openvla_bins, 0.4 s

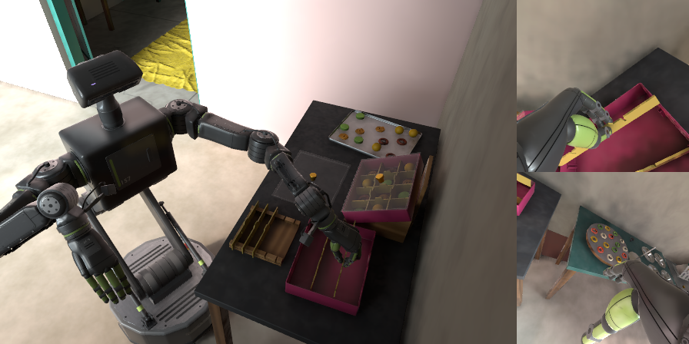R -343 246 933, 2 72 69, 69 49 -53, 96, tips 15 -12 123, 21 106 124, 4 106 125, -13 107 122, -28 104 102. L 242 251 1118, 8 73 68, -93 -20 32, 0, tips 15 -40 124, 24 -54 126, 6 -54 125, -10 -42 56, -22 -42 51. Base. Camera 1053, -2 -72 -69

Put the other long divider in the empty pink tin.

128 128 128 128 128 128 255 128 128 128 128 128 128 128 128 128 128 128 128 128 128 128 129 135 136 129 128 128 0 128 128 128 128 128 128 128 128 128 128 128 128 128 128 128 128 128 128
